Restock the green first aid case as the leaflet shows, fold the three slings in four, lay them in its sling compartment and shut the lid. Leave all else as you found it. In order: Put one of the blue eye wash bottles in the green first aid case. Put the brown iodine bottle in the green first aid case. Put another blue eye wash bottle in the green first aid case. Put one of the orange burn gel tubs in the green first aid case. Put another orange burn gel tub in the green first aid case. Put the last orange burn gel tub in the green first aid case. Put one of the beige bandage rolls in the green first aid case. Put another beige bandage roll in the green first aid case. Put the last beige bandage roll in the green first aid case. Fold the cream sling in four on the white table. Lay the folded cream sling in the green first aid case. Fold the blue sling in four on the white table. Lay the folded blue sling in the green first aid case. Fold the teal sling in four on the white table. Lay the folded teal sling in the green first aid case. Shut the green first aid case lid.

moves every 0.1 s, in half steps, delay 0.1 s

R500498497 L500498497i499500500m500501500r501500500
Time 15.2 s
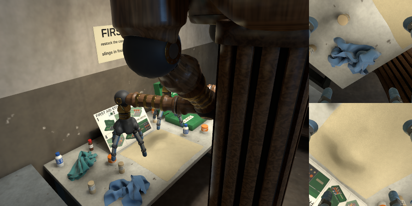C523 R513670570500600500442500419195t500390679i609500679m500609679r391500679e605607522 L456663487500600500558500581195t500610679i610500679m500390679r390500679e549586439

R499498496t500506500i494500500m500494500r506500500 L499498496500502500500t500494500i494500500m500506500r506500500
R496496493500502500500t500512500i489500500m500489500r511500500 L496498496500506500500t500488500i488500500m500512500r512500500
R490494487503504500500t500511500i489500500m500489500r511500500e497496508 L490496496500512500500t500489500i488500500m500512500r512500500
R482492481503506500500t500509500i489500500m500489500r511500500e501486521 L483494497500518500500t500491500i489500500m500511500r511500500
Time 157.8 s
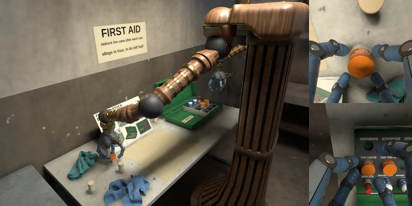C523 R638672712500600500400500496052t500481679i552500679m500552679r483500679e724547691 L422705523500600500503500400068t500544679i544500679m500456679r456500679e492592457

hold
Lt500495500i495500500m500506500r506500500
Lt500489500i490500500m500512500r511500500
Lt500489500i489500500m500512500r512500500
Lt500498500i497500500m500504499r503500499
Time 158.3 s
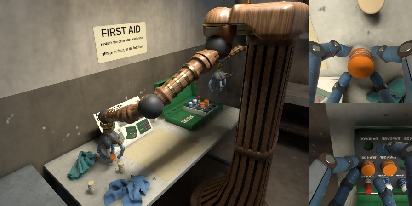C523 R638671712500600500400500496052t500481679i552500679m500552679r483500679e724547691 L422705523500600500503500400063t500541679i542500679m500458679r459500679e492592457

Lt500495498i491500497m500509496r510500496
Lt500489495i485500493m500516492r516500492
Lt500486494i481500491m500520491r520500491
hold
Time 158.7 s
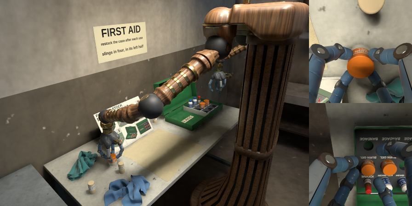C523 R638671712500600500400500496052t500481679i552500679m500552679r483500679e724547691 L422705523500600500503500400047t500534678i534500678m500467678r467500678e492592457

Lm500518492
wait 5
L500496497
hold
hold
hold
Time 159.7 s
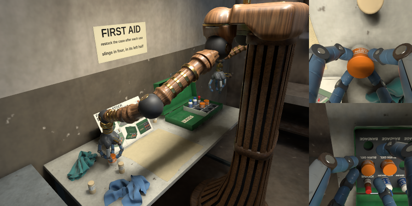C523 R638671712500600500400500496052t500481679i552500679m500552679r483500679e724547691 L422704522500600500503500400045t500533678i533500677m500468678r468500678e492592457

L501488499
L501474499
L501452499
L507436501
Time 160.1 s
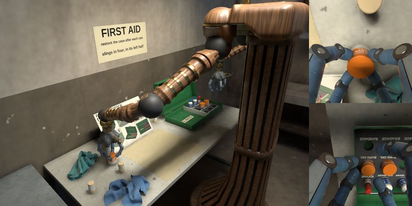C523 R638671712500600500400500496052t500481679i552500679m500552679r483500679e724547691 L422702522500600500503500400045t500533678i533500677m500468678r468500678e492591456

L527434516e494466480
L548444531
L565460543
L575476550
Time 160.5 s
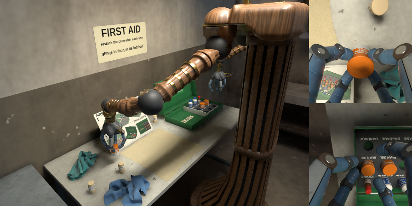C523 R638671712500600500400500496052t500481679i552500679m500552679r483500679e724547691 L427689526499600500503500400045t500533678i533500677m500468678r468500678e492584451

L580484553
L579484551e500506506
L579484551e496504510
L579484551e494508514
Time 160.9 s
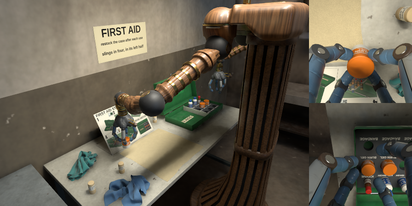C523 R638671712500600500400500496052t500481679i552500679m500552679r483500679e724547691 L446684540499600500503500400045t500533678i533500677m500468678r468500678e493586450

L580484553e494514517
L579484551e493514521
L577484553e491516525
L576486554e488518531
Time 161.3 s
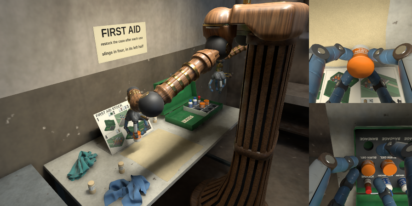C523 R638672712500600500400500496052t500481679i552500679m500552679r483500679e724547691 L461681550499600500503500400045t500533678i533500677m500468678r468500678e492588453

L575490558e487524541
L572494561e484526549
L569496564e483526556
L567498566e484528561
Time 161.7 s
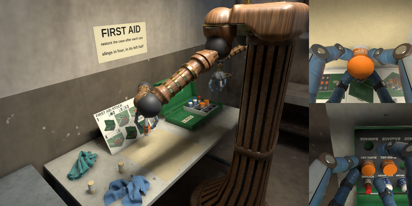C523 R638672712500600500400500496052t500481679i552500679m500552679r483500679e724547691 L477679564499600500503500400045t500533678i533500677m500468678r468500678e489593462

L567496566e487530566
L569496564501500499500e490530569
L569498564e491530571
L567498566e494530576
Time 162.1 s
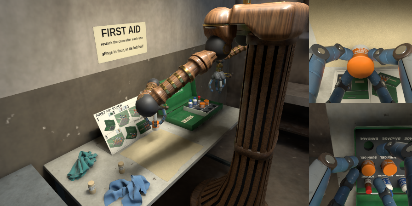C523 R638672712500600500400500496052t500481679i552500679m500552679r483500679e724547691 L494678581500600500503500400045t500533678i533500677m500468678r468500678e486599476

L567496566e497528579
L569496564e499528582
L569498564e502528582
L567498566t500487494i484500493m500517492r518499492e508526585
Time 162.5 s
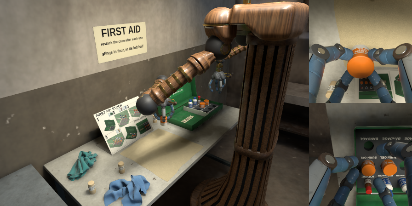C523 R638672712500600500400500496052t500481679i552500679m500552679r483500679e724547691 L509678597500600500503500400045t500533678i533500677m500468678r468500678e485606493

L567496566e509522586
L567496563
L567498563
L566498564
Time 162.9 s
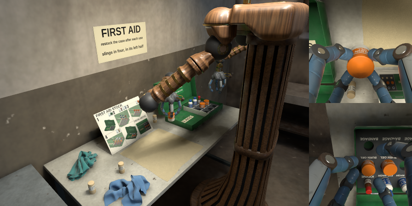C523 R638672712500600500400500496052t500481679i552500679m500552679r483500679e724547691 L524677612500600500503500400045t500533678i533500677m500468678r468500678e487611512

L567496566
L569496564e523508589
L567498563e525504588
L567498563e532504586
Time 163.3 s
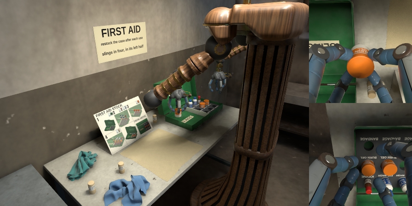C523 R638672712500600500400500496052t500481679i552500679m500552679r483500679e724547691 L537677626500600499503499400045t500533678i533500677m500468678r468500678e492614532

L569496564e536502585
L567496566e538498584
L566496564e539496582
L566496564e543492581
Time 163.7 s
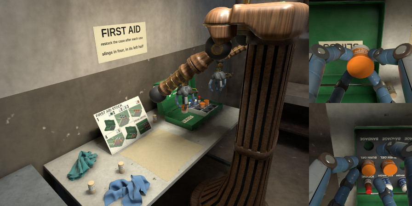C523 R638672712500600500400500496052t500481679i552500679m500552679r483500679e724547691 L554677643500600499503499400045t500533678i533500677m500468678r468500678e499615552

L566496564e545488579
L566496564e548486580
L566496564e550484577
L566496567e555480575
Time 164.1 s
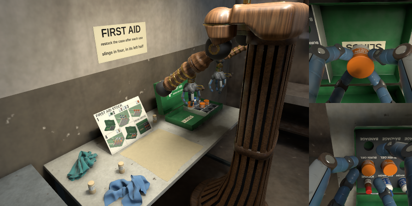C523 R638672712500600500400500496052t500481679i552500679m500552679r483500679e724547691 L568677658500600499503499400045t500533678i533500677m500468678r468500678e509612570

L562498568e557478573
L555504572e560476570
L545514577e563474567
L538520581e566472564
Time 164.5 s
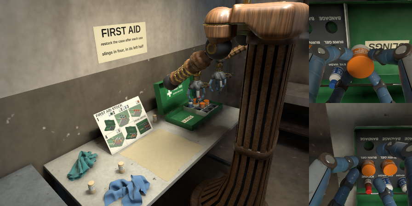C523 R638672712500600500400500496052t500481679i552500679m500552679r483500679e724547691 L582678675500600499503499400045t500533678i533500677m500468678r468500678e522608587

L532526581e572472561
L529532575e575474556
L519546551
L507556524
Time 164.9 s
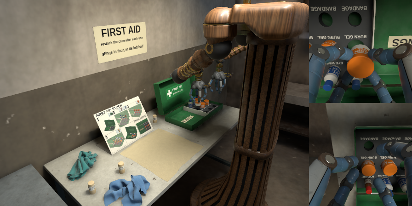C523 R638672713500600500400500496052t500481679i552500679m500552679r483500679e724547691 L589686692500600498503498400045t500533678i533500677m500468678r468500678e538601600

L499544507
L494526500
L494510497i484499493m498517492r517501492
L497502497
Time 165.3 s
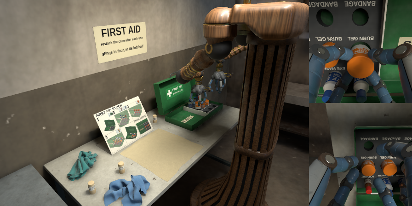C523 R638672712500600500400500496052t500481679i552500679m500552679r483500679e724547691 L589694694500600499503499400045t500533678i533500677m500468678r468500678e544603602

hold
hold
hold
hold
L499496496
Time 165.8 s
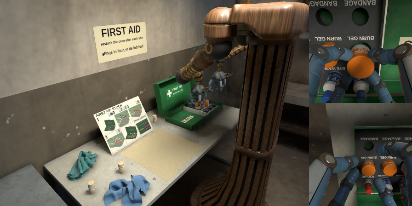C523 R638672712500600500400500496052t500481679i552500679m500552679r483500679e724547691 L589695694500600500503500400045t500533678i532500677m499468678r468501678e544604601

hold
hold
Li484501493m500517493r518499492
hold
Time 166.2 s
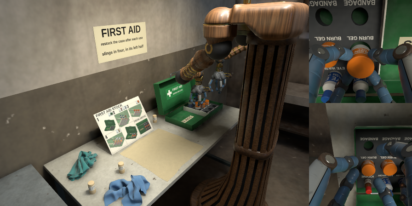C523 R638672712500600500400500496052t500481679i552500679m500552679r483500679e724547691 L589695694500600500503500400045t500533678i532500677m499468678r468501678e544604601

hold
L500500494
L500502494
L503506494
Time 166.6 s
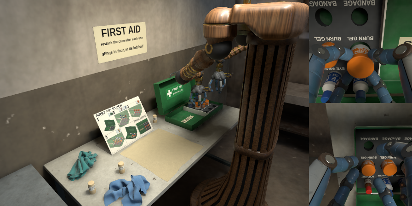C523 R638672712500600500400500496052t500481679i552500679m500552679r483500679e724547691 L589695694500600500503500400045t500533678i533500677m500468678r468500678e544604601

L501506496
L501508496
L500506497
L500506497
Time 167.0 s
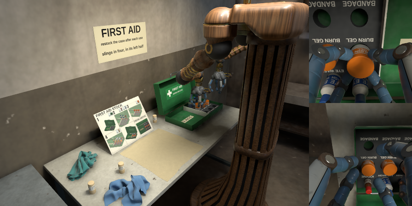C523 R638672712500600500400500496052t500481679i552500679m500552679r483500679e724547691 L589697693500600500503500400045t500533678i533500677m500468678r468500678e544604601

L500506497
L501508496
L501508496
L500508497
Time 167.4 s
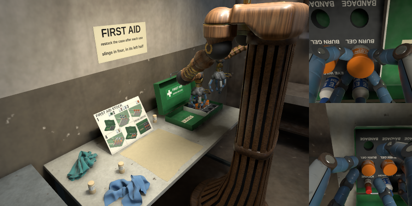C523 R638672712500600500400500496052t500481679i552500679m500552679r483500679e724547691 L589700693500600500503500400045t500533678i533500677m500468678r468500678e545605601

L500506497
L500506497
L500508497
L500508497
